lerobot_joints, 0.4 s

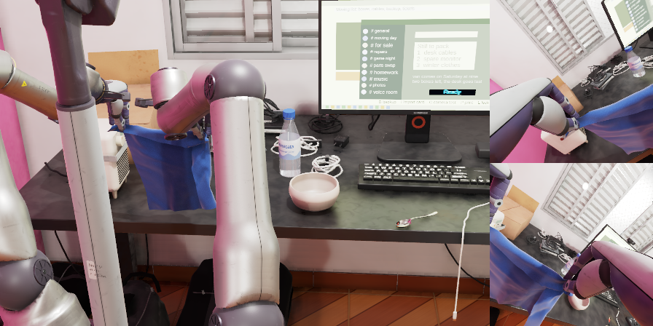R joints -43 40 101 -93 43 107, 578 114 1037, 32 2 -95, 95 5 32, 0, tips 17 43 137, 23 57 138, 6 56 139, -12 53 133. L joints 6 11 120 -124 19 111, 578 323 1038, 31 7 -95, -93 -19 -31, 0, tips 15 -41 138, 23 -55 138, 6 -55 139, -12 -53 134. Camera -775 -554 1675, 83 35 -43, 36 -93 -5
{"right_j1.pos": -43.2, "right_j2.pos": 39.7, "right_j3.pos": 100.8, "right_j4.pos": -93.1, "right_j5.pos": 42.5, "right_j6.pos": 106.7, "right_grip.pos": 0, "right_thumb_x.pos": 16.8, "right_thumb_y.pos": 42.9, "right_thumb_z.pos": 137.2, "right_index_x.pos": 22.9, "right_index_y.pos": 57.3, "right_index_z.pos": 138.0, "right_middle_x.pos": 5.5, "right_middle_y.pos": 55.5, "right_middle_z.pos": 139.1, "right_ring_x.pos": -11.9, "right_ring_y.pos": 52.7, "right_ring_z.pos": 133.3, "left_j1.pos": 6.3, "left_j2.pos": 10.7, "left_j3.pos": 119.6, "left_j4.pos": -124.0, "left_j5.pos": 18.7, "left_j6.pos": 111.4, "left_grip.pos": 0, "left_thumb_x.pos": 15.4, "left_thumb_y.pos": -41.0, "left_thumb_z.pos": 138.0, "left_index_x.pos": 22.7, "left_index_y.pos": -54.8, "left_index_z.pos": 138.0, "left_middle_x.pos": 5.5, "left_middle_y.pos": -54.7, "left_middle_z.pos": 139.0, "left_ring_x.pos": -11.9, "left_ring_y.pos": -52.8, "left_ring_z.pos": 133.9}

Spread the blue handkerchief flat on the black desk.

{"right_j1.pos": -43.2, "right_j2.pos": 39.7, "right_j3.pos": 100.8, "right_j4.pos": -93.1, "right_j5.pos": 42.5, "right_j6.pos": 106.7, "right_grip.pos": 0, "right_thumb_x.pos": 20.5, "right_thumb_y.pos": 75.7, "right_thumb_z.pos": 122.2, "right_index_x.pos": 21.9, "right_index_y.pos": 38.8, "right_index_z.pos": 129.2, "right_middle_x.pos": 5.5, "right_middle_y.pos": 43.1, "right_middle_z.pos": 132.5, "right_ring_x.pos": -12.4, "right_ring_y.pos": 52.6, "right_ring_z.pos": 133.3, "left_j1.pos": 6.3, "left_j2.pos": 10.7, "left_j3.pos": 119.6, "left_j4.pos": -124.1, "left_j5.pos": 18.7, "left_j6.pos": 111.4, "left_grip.pos": 0, "left_thumb_x.pos": 20.7, "left_thumb_y.pos": -77.1, "left_thumb_z.pos": 121.9, "left_index_x.pos": 20.8, "left_index_y.pos": -33.8, "left_index_z.pos": 128.3, "left_middle_x.pos": 5.5, "left_middle_y.pos": -42.9, "left_middle_z.pos": 132.4, "left_ring_x.pos": -12.4, "left_ring_y.pos": -53.3, "left_ring_z.pos": 133.9}
